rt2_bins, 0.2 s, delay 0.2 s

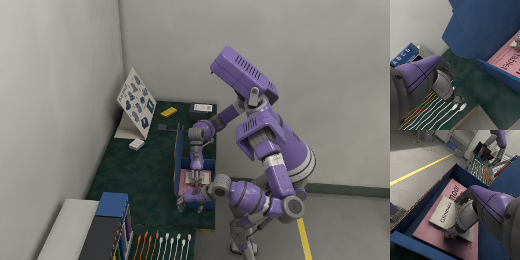R 333 87 811, -5 2 -100, -3 100 2, 80, tips 14 0 125, 21 95 125, 4 96 125, -12 96 121. L 356 389 909, 9 -2 -100, -97 23 -9, 52, tips 15 -13 125, 21 -80 125, 4 -80 125, -12 -81 122. Base. Camera 322 1442 2065, 3 -82 -58, -100 -6 4

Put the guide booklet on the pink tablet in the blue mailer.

0 128 128 128 128 128 128 81 128 128 128 128 128 128 128 128 128 128 128 128 128 128 128 128 128 128 119 128 128 128 128 128 128 128 128 128 128 128 128 128 128 128
